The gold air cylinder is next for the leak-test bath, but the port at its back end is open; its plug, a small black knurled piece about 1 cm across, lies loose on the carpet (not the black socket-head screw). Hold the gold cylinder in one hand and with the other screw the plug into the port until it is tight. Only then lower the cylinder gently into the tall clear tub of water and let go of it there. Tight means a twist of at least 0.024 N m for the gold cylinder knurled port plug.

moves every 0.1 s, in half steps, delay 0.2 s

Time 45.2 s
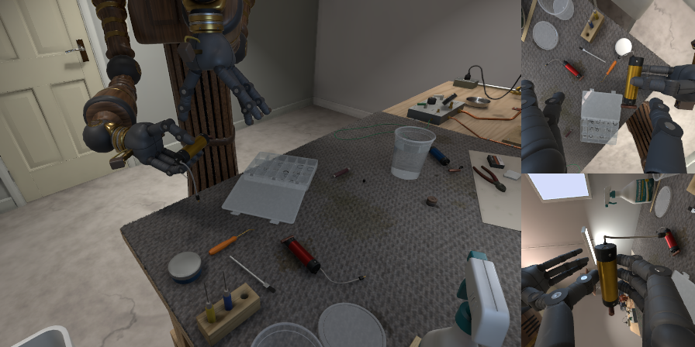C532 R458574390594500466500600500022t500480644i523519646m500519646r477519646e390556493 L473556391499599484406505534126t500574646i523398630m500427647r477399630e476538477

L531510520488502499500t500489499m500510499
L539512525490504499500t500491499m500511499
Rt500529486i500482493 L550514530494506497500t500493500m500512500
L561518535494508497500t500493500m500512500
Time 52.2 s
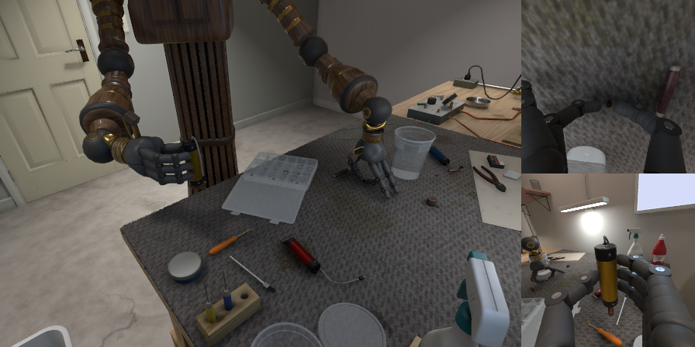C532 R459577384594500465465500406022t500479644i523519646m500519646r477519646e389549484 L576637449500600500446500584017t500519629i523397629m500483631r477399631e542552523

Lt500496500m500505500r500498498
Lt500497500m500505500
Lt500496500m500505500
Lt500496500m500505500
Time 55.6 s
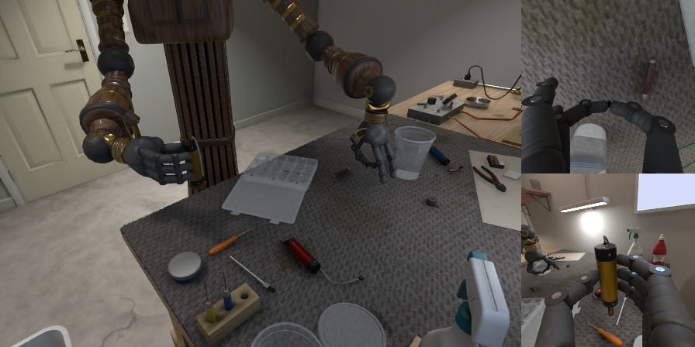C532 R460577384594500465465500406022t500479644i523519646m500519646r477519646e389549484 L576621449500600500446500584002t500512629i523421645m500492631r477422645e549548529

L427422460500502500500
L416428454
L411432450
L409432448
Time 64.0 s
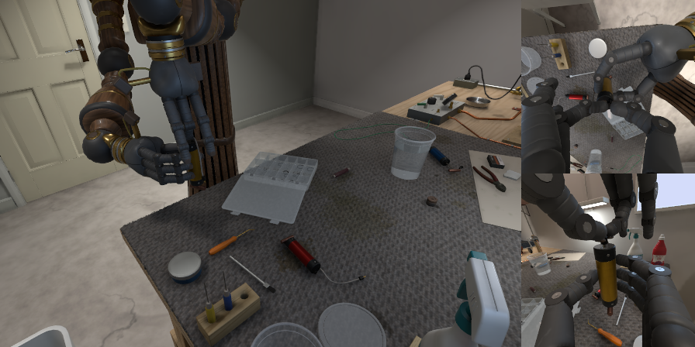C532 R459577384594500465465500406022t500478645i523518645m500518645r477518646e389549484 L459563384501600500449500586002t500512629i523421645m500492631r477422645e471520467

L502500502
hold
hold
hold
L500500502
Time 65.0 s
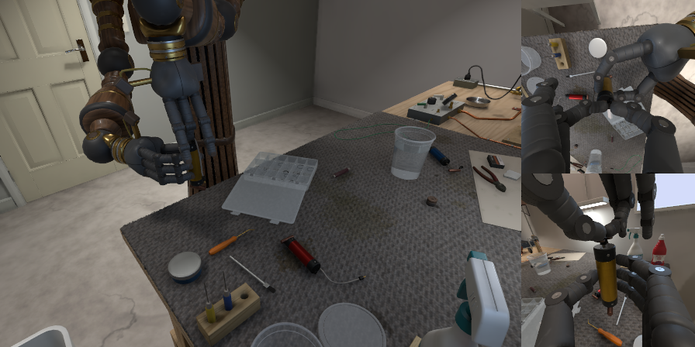C532 R459577384594500465465500406022t500478645i523518645m500518645r477518646e389549484 L459564384501600500449500586002t500512629i523421645m500492631r477422645e471521467

hold
hold
L500502502
hold
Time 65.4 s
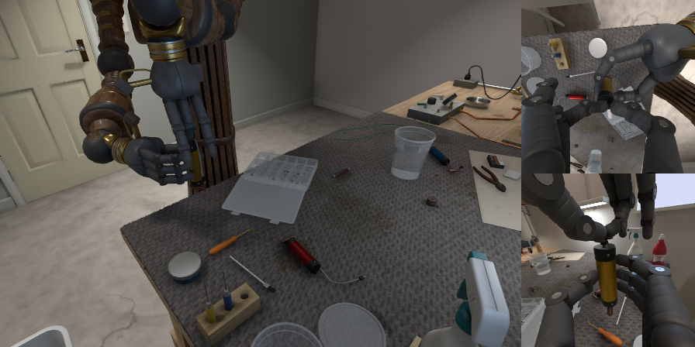C532 R459578384594500465465500406022t500478645i523518645m500518645r477518646e389549483 L459564384501600500449500586002t500512629i523421645m500492631r477422645e471520467

hold
L500500502
L500498502
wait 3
L498502502
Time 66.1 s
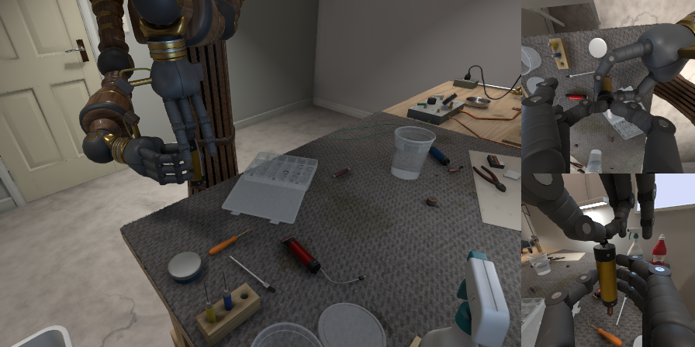C532 R460577384594500465465500406022t500478645i523518645m500518645r477518646e389549483 L459564384501600500449500586002t500512629i523421645m500492631r477422645e471521467

hold
hold
L500502502
hold
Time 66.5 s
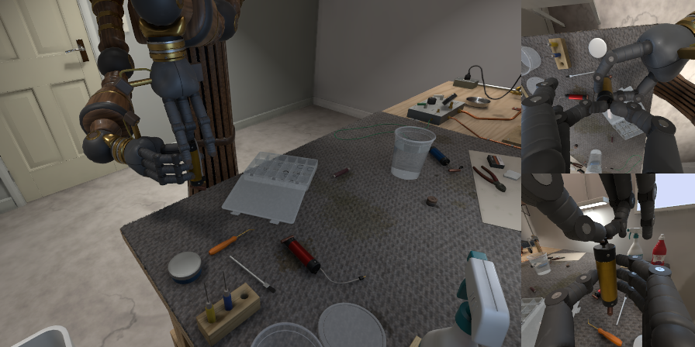C532 R459577384594500465465500406022t500478645i523518645m500518645r477518646e389549484 L459564384501600500449500586002t500512629i523421645m500492631r477422645e471521467

hold
L500502500
hold
hold
L500500502
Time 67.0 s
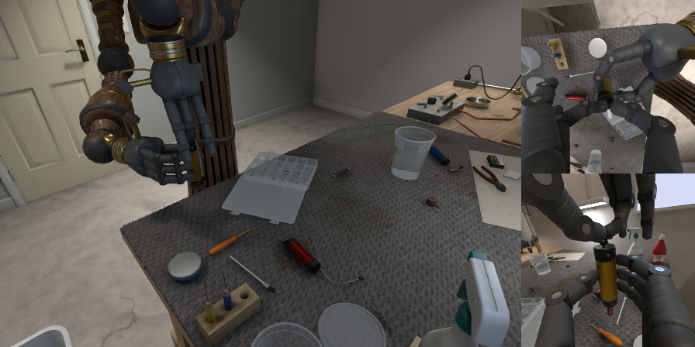C532 R459578384594500465465500406022t500478645i523518645m500518645r477518646e389549484 L459564384501600500449500586002t500512629i523421645m500492631r477422645e471521467

L502498502
hold
hold
hold
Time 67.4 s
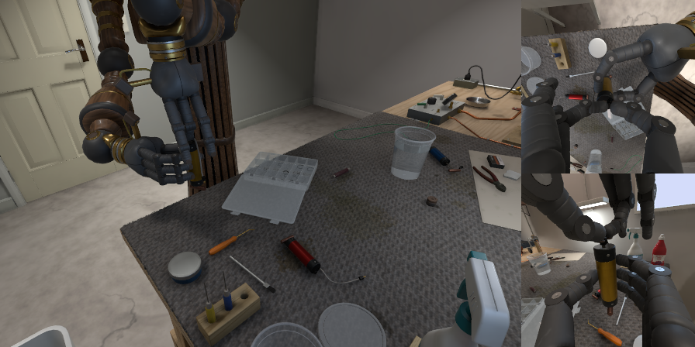C532 R459577384594500465465500406022t500478645i523518645m500518645r477518646e389549483 L459564384501600500449500586002t500512629i523421645m500492631r477422645e471521467

hold
L502500500
hold
hold
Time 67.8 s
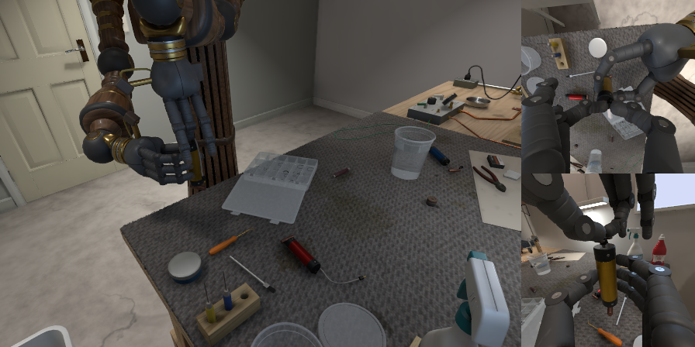C532 R460577384594500465465500406022t500478645i523518645m500518645r477518646e389549484 L459564384501600500449500586002t500512629i523421645m500492631r477422645e471521467

L500502500
hold
L500502502
Ri500483493m500484494
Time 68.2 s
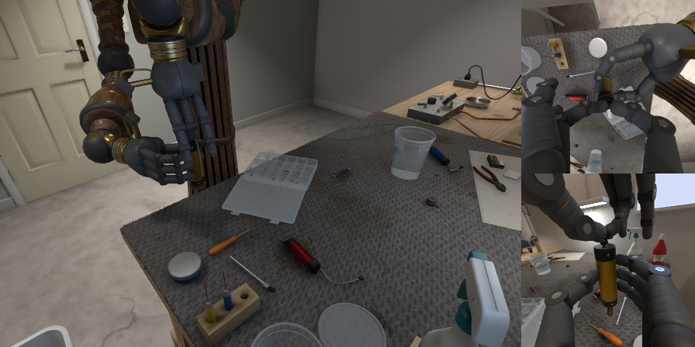C532 R460578384594500465465500406022t500478645i523518645m500518645r477518645e389549483 L459564384501600500449500586002t500512629i523421645m500492631r477422645e471520467

hold
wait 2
L500500502
hold
hold
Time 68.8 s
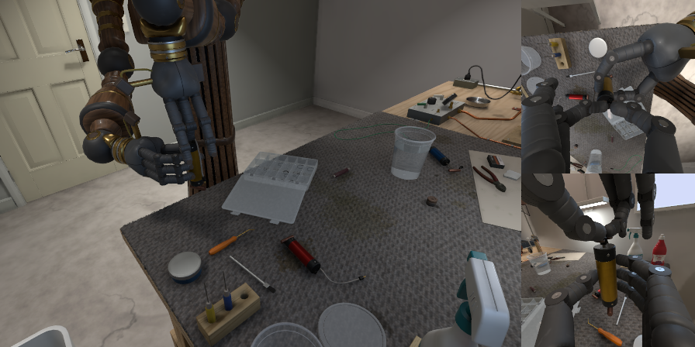C532 R460578384594500465465500406022t500478645i523518645m500518645r477518645e389549483 L459564384501600500449500586002t500512629i523421645m500492631r477422645e471521467

hold
hold
hold
L498502502
hold
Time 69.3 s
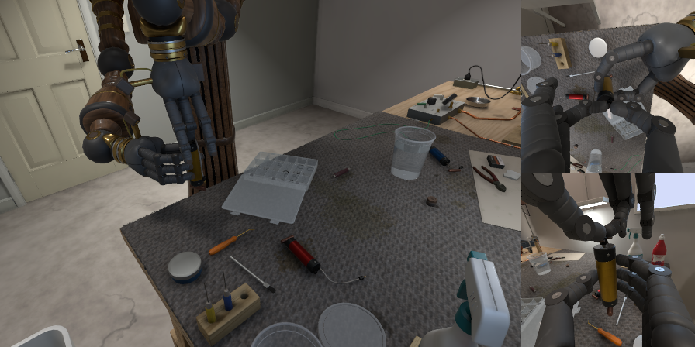C532 R460577384594500465465500406022t500478645i523518645m500518645r477518645e389549484 L459564384501600500449500586002t500512629i523421645m500492631r477422645e471521467

hold
L500502502
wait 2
Rt500531485
hold
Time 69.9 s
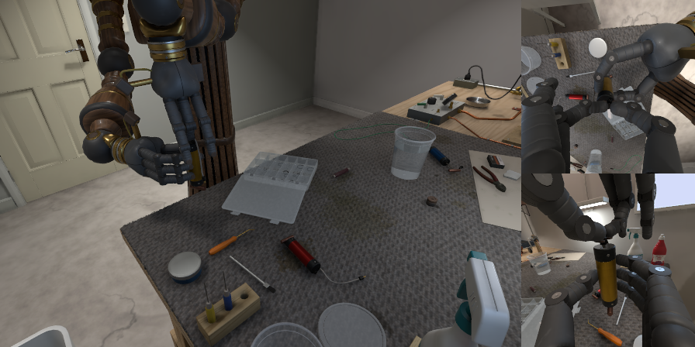C532 R460578384594500465465500406022t500478645i523518645m500518645r477518646e389549484 L459564384501600500449500586002t500512629i523421645m500492631r477422645e471521467

hold
L500500502
L500496502
hold
L498496500
L498498500
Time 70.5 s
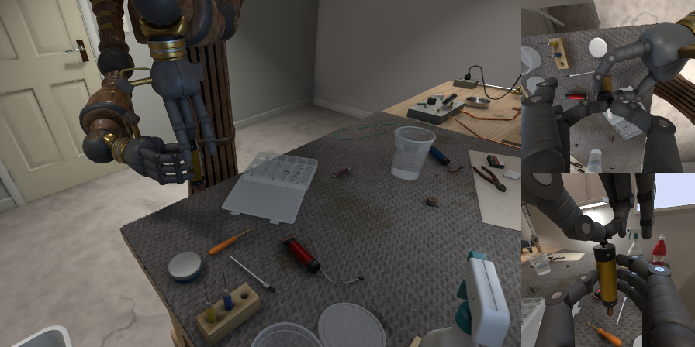C532 R460577384594500465465500406022t500478645i523518645m500518645r477518646e389549484 L459564384501600500449500586002t500512629i523421645m500492631r477422645e471521467

hold
L500502502
hold
L500502502
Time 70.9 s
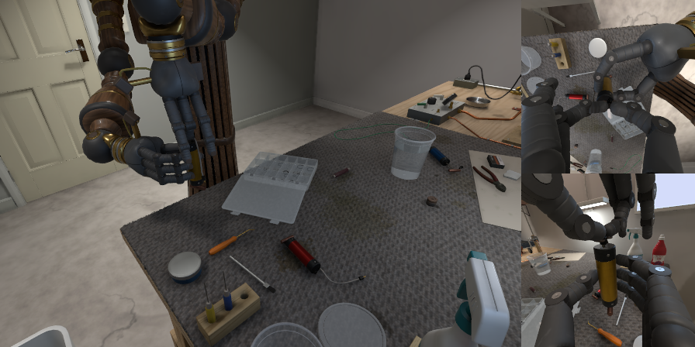C532 R459577384594500465465500406022t500479645i523518645m500518645r477518645e389549484 L459564384501600500449500586002t500512629i523421645m500492631r477422645e471520467

hold
L500502500
L500502500
L500502502
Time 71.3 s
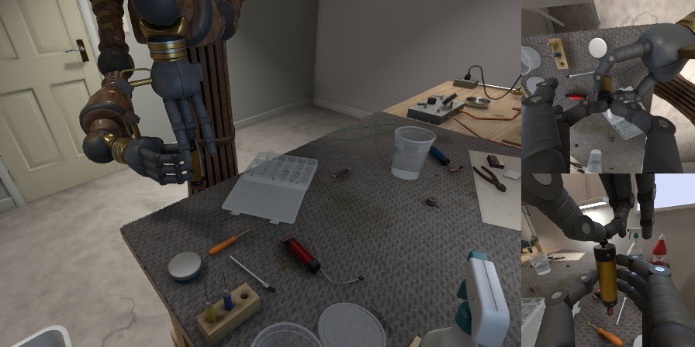C532 R459578384594500465465500406022t500479645i523518645m500518645r477518646e389549484 L459564384501600500449500586002t500512629i523421645m500492631r477422645e471521467

hold
hold
L500502502500508500500
L500500500500516500500
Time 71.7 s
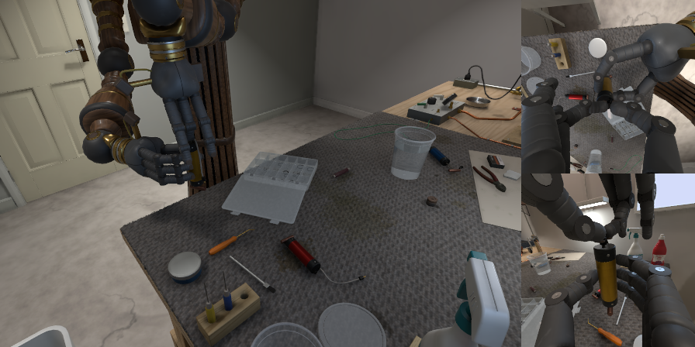C532 R459578384594500465465500406022t500479645i523518645m500518645r477518646e389549483 L459564384501600500449500586002t500512629i523421645m500492631r477422645e471521467

L498500500500522500500
L498500502500526500500
L500502502502530500500
L500502502502532500500
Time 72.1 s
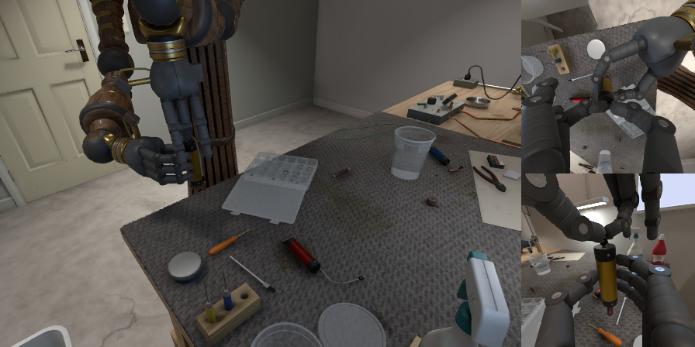C532 R459577384594500465465500406022t500479645i523518645m500518645r477518646e389549483 L459564384501600500461500592002t500512629i523421645m500492631r477422645e471521467

L500498500500532500500
L500498502500532500500
L500498502500534500500
L498500502500536500500
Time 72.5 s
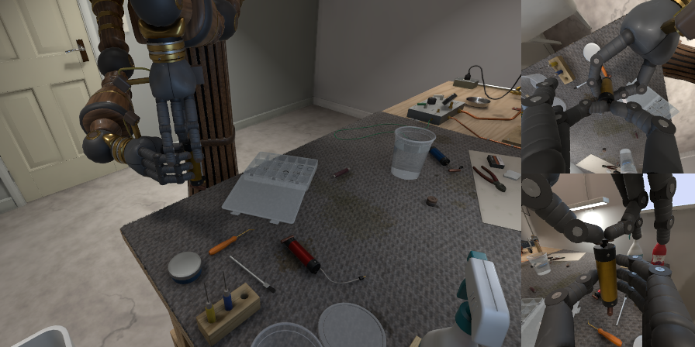C532 R460577384594500465465500406022t500479645i523518645m500518645r477518645e389549484 L459564384501600501484500599002t500512629i523421645m500492631r477422645e471520467

L498500500500536500500
L500500500500532500500
L500500502500520500500
hold
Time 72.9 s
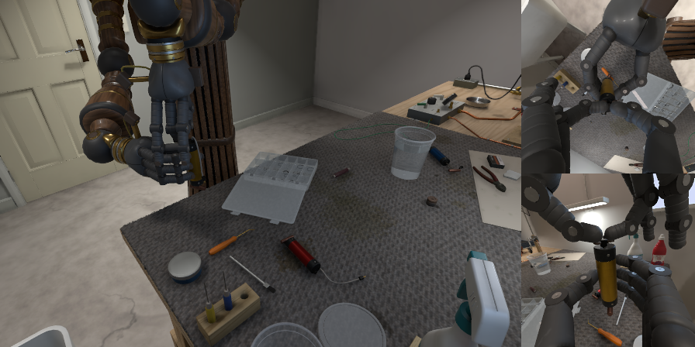C532 R459577384594500465465500406022t500479645i523518645m500518645r477518645e389549484 L459564384501600501511499599002t500512629i523421645m500492631r477422645e471520467

hold
hold
hold
L500498500500532500500
L500500502502564500500
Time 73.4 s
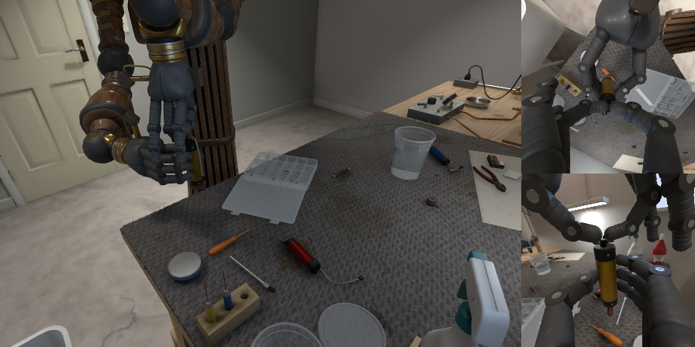C532 R460577384594500465465500406022t500479645i523518645m500518645r477518645e389549484 L459564384501600500516499599002t500512629i523421645m500492631r477422645e471521467

L498500502502582500500
L498500502502590500500
L500498502502592500500
L500500502502584500500
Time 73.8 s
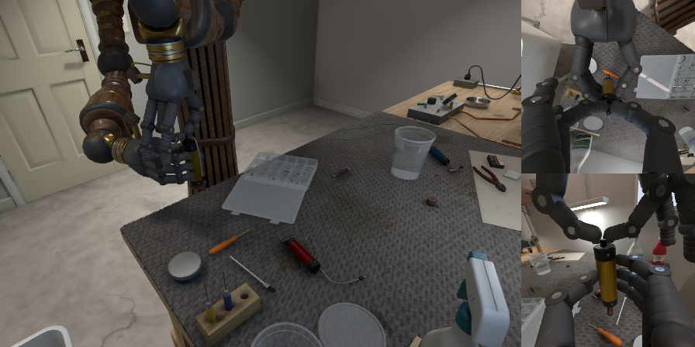C532 R460577384594500465465500406022t500479645i523518645m500518645r477518645e389549483 L459564384502600501553498585002t500512629i523421645m500492631r477422645e471520467

L500500502500552500500
hold
hold
hold
